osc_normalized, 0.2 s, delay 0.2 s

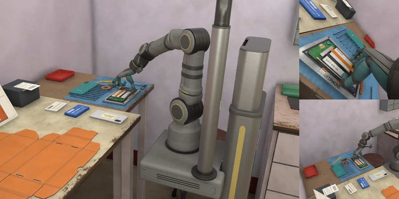R 394 -145 25, -1 4 -100, 100 4 -1, 31, tips 13 10 91, 13 70 92, 6 37 63. Base. Camera -214 1134 581, 32 -86 -39, -93 -36 3

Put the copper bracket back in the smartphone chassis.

[0.002, -0.123, -0.040, -0.008, -0.001, 0.010, 0.22, 0.000, 0.000, 0.000, 0.000, 0.000, 0.000, 0.000, 0.000, 0.000, 0.000, 0.000, 0.000]
